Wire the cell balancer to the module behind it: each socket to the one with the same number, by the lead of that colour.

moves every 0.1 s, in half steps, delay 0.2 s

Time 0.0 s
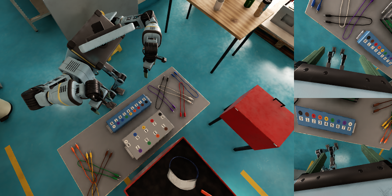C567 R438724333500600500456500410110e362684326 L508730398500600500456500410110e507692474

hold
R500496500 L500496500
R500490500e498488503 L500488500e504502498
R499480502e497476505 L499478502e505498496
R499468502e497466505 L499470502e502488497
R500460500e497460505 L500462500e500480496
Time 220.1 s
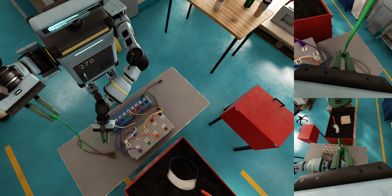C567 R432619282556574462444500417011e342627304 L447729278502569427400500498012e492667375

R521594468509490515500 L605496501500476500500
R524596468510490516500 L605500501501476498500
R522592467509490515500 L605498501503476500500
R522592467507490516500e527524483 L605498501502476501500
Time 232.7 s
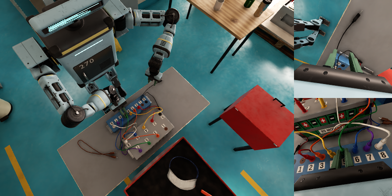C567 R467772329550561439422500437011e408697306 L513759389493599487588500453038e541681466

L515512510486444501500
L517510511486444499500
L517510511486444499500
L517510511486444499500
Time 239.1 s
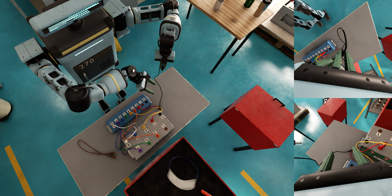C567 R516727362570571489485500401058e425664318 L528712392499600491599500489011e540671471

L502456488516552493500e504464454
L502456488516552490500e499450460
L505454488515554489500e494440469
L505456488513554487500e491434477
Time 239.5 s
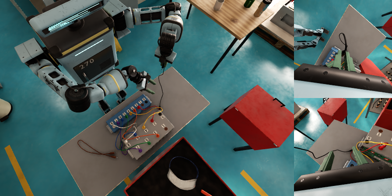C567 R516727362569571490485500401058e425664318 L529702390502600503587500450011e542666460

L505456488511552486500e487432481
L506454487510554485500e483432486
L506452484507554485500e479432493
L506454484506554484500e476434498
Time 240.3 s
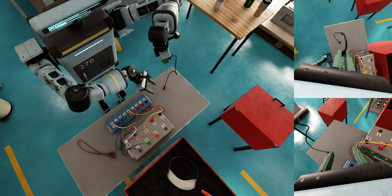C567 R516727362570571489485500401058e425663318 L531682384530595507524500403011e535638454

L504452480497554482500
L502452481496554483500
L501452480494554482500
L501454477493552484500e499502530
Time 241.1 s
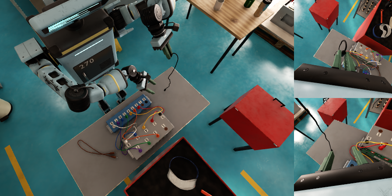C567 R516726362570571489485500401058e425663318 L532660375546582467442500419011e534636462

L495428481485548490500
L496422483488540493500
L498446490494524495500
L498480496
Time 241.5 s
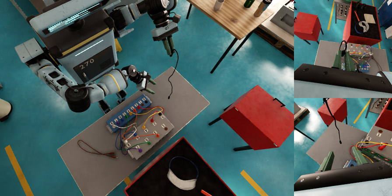C567 R516726362570571489485500401058e425663318 L531650371537575445417500444011e534640468

hold
hold
hold
hold
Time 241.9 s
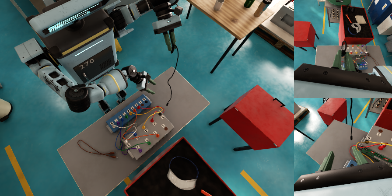C567 R516727362570571489485500401058e425664317 L531641369531572437410500456011e534640468

L501452498498502499500
L500404497497506500500e484456479
L497388497e477444471
L498400499e475448467
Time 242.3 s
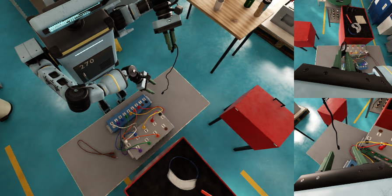C567 R516727362569571489485500401058e425664317 L531637369530571437410500457011e534638467

L501422498e479460472
L503444500
L503474500
L497486503
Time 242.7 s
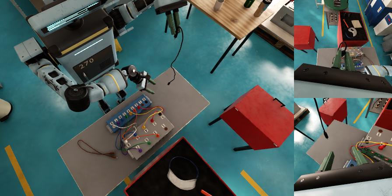C567 R516726362570571490485500401058e425663318 L530615368529571436409500459011e529627460

hold
hold
L501500498
hold
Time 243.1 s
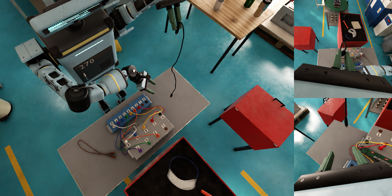C567 R516726362570571489485500401058e425664317 L531612369529571436409500459011e528626459

hold
hold
hold
hold
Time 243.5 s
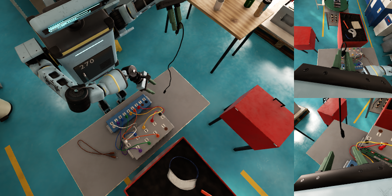C567 R516727362570571489485500401058e425664317 L531612368529571436409500459011e528626459

hold
hold
hold
hold
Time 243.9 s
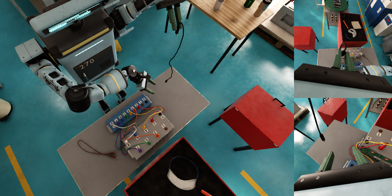C567 R516727362570571489485500401058e425664317 L531612368529571436409500459011e528626459

hold
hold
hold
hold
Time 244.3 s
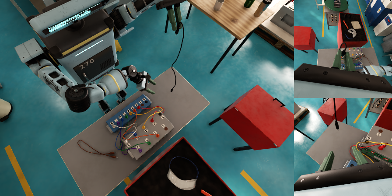C567 R516727362570571489485500401058e425664317 L531612369529571436409500459011e528626459

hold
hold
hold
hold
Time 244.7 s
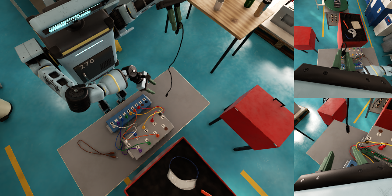C567 R516727362570571489485500401058e425664317 L531612369529571436409500459011e528626459

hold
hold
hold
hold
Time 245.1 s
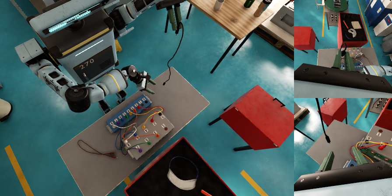C567 R516727362570571489485500401058e425664317 L531612369529571436409500459011e528626459

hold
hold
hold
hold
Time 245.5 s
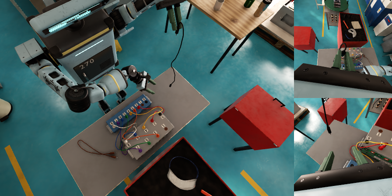C567 R516727362570571489485500401058e425664317 L531612369529571436409500459011e528626459

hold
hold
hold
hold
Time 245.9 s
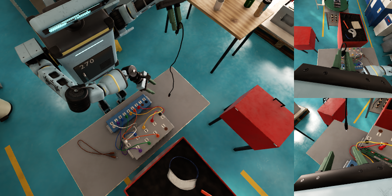C567 R516727362570571489485500401058e425664317 L531612369529571436409500459011e528626459

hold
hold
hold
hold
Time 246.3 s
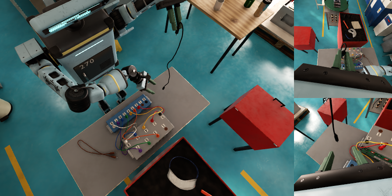C567 R516727362570571489485500401058e425664317 L531612369529571436409500459011e528626459

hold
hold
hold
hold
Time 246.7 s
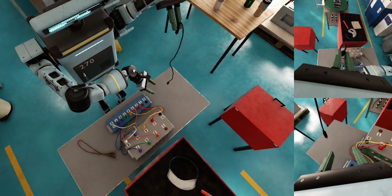C567 R516727362570571489485500401058e425664317 L531612369529571436409500459011e528626459

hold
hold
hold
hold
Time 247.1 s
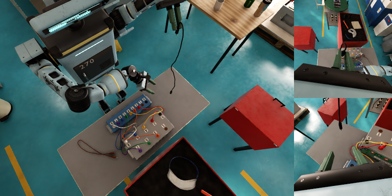C567 R516727362570571489485500401058e425664317 L531612369529571436409500459011e528626459

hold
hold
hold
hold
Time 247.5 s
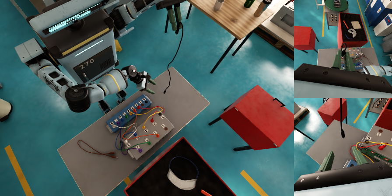C567 R516727362570571489485500401058e425664317 L531612369529571436409500459011e528626459

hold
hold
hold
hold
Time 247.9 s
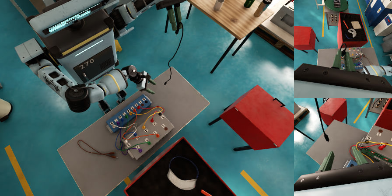C567 R516727362570571489485500401058e425664317 L531612369529571436409500459011e528626459

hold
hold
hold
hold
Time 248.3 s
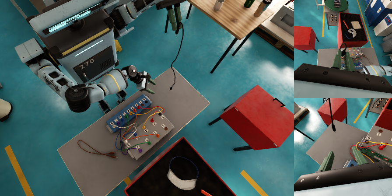C567 R516727362570571489485500401058e425664317 L531612369529571436409500459011e528626459

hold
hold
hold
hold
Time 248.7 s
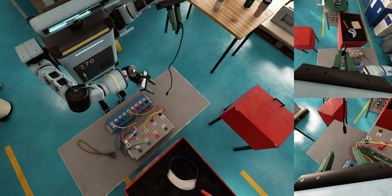C567 R516727362570571489485500401058e425664317 L531612369529571436409500459011e528626459

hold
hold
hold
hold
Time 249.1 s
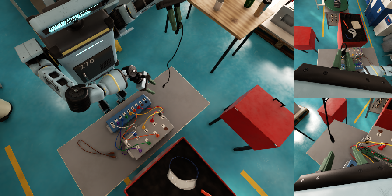C567 R516727362570571489485500401058e425664317 L531612369529571436409500459011e528626459

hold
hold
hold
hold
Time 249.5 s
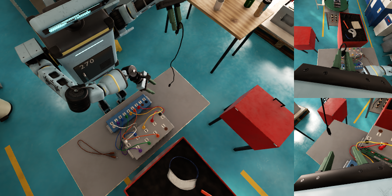C567 R516727362570571489485500401058e425664317 L531612369529571436409500459011e528626459

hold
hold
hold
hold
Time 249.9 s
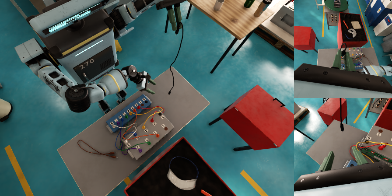C567 R516727362570571489485500401058e425664317 L531612369529571436409500459011e528626459

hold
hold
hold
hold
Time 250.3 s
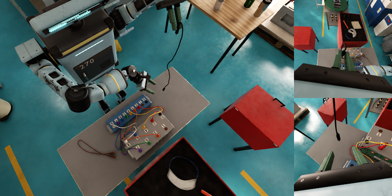C567 R516727362570571489485500401058e425664317 L531612369529571436409500459011e528626459

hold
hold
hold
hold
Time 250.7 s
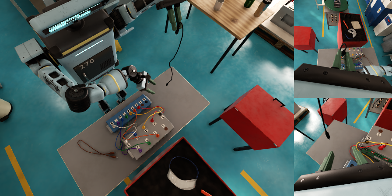C567 R516727362570571489485500401058e425664317 L531612369529571436409500459011e528626459

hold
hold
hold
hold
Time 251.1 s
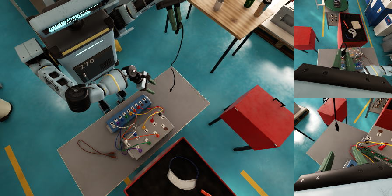C567 R516727362570571489485500401058e425664317 L531612369529571436409500459011e528626459

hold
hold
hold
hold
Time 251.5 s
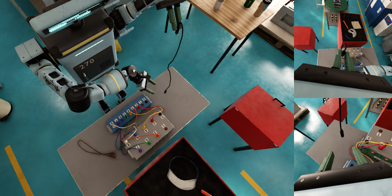C567 R516727362570571489485500401058e425664317 L531612369529571436409500459011e528626459

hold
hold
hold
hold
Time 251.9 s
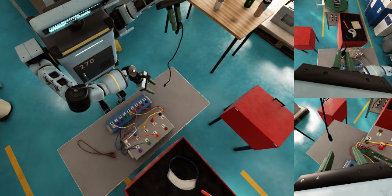C567 R516727362570571489485500401058e425664317 L531612369529571436409500459011e528626459

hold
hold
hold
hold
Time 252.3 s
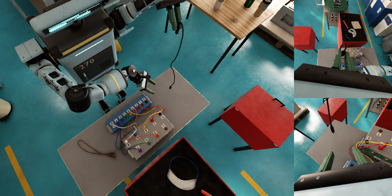C567 R516727362570571489485500401058e425664317 L531612369529571436409500459011e528626459

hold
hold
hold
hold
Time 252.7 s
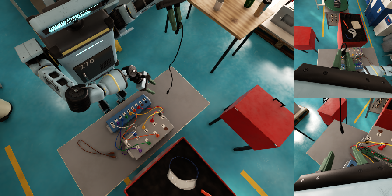C567 R516727362570571489485500401058e425664317 L531612369529571436409500459011e528626459

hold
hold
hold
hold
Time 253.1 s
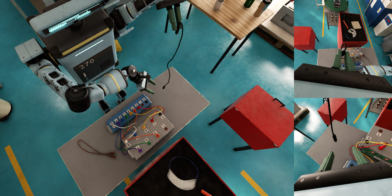C567 R516727362570571489485500401058e425664317 L531612369529571436409500459011e528626459

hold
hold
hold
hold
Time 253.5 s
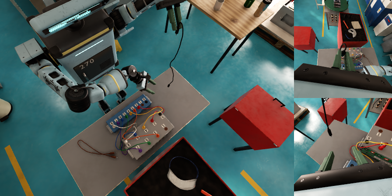C567 R516727362570571489485500401058e425664317 L531612369529571436409500459011e528626459

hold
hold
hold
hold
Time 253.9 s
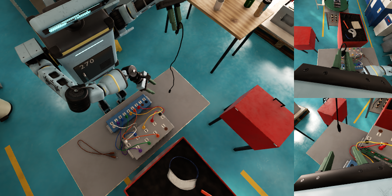C567 R516727362570571489485500401058e425664317 L531612369529571436409500459011e528626459

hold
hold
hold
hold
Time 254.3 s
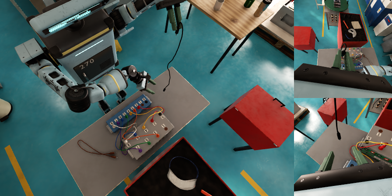C567 R516727362570571489485500401058e425664317 L531612369529571436409500459011e528626459

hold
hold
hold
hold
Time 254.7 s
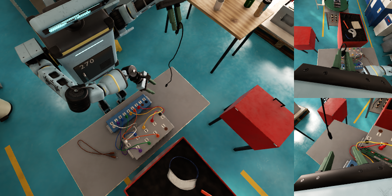C567 R516727362570571489485500401058e425664317 L531612369529571436409500459011e528626459

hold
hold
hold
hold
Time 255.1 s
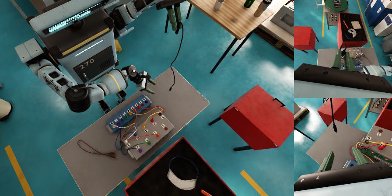C567 R516727362570571489485500401058e425664317 L531612369529571436409500459011e528626459

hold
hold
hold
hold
